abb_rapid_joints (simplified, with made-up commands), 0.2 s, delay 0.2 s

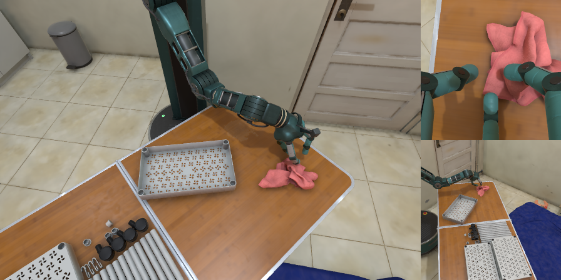R joints -45 41 74 48 -71 107, 462 519 744, 23 45 -86, 41 -85 -34, 35, tips 0 -25 152, 22 13 152, -23 13 153. Torso joints 439. Camera 904 305 1394, -58 -11 -81, -14 99 -3
MoveAbsJ [-44.6,41.3,73.8,47.5,-71.3,106.8], v10, fine, tool0;
g_MoveTo 35.1;
Set_thumb [0.0,-25.4,152.5];
Set_index [22.5,13.0,152.5];
Set_middle [-22.6,13.1,152.6];
Set_torso [439.1];

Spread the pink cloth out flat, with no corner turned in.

MoveAbsJ [-46.0,42.0,65.4,48.2,-67.3,96.6], v200, fine, tool0;
g_MoveTo 35.4;
Set_thumb [0.0,-25.7,153.2];
Set_index [22.6,12.6,152.5];
Set_middle [-23.4,13.6,153.1];
